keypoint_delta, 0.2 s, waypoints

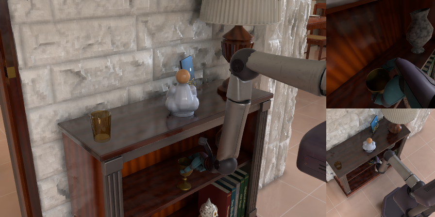R 91 705 1149, -75 60 27, 34 0 94, 53, tips 15 13 124, 24 81 125, 6 81 125, -10 40 61, -21 40 56. Camera 800, 0 37 93, 100 0 0

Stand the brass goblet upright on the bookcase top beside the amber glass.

R502488499506500514495500486t502521497i499490499m500489498r500500497l500500498
